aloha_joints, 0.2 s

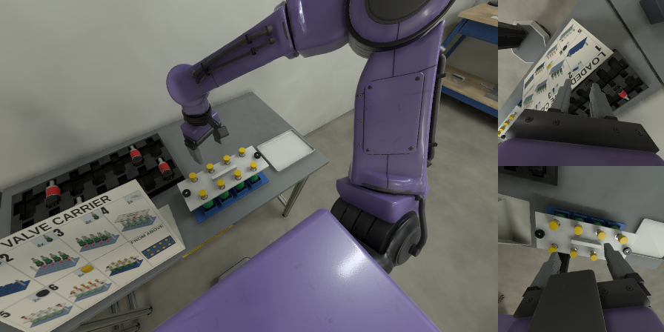R joints 148 17 34 106 -17 -70 39, 470 -122 247, 0 0 -100, 40 -92 0, 85. L joints 138 74 59 98 -27 -131 15, 461 421 330, 0 0 -100, 83 56 0, 36. Torso joints 824. Base. Head -33 56. Camera 110 -38 668, 47 -30 -83, -54 -84 0
[2.417, 1.284, 1.031, 1.704, -0.476, -2.293, 0.255, 0.39, 2.582, 0.302, 0.591, 1.847, -0.291, -1.219, 0.681, 0.90, 0.824, 0.000, 0.000, 0.000, -0.575, 0.977]

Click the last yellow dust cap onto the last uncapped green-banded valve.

done
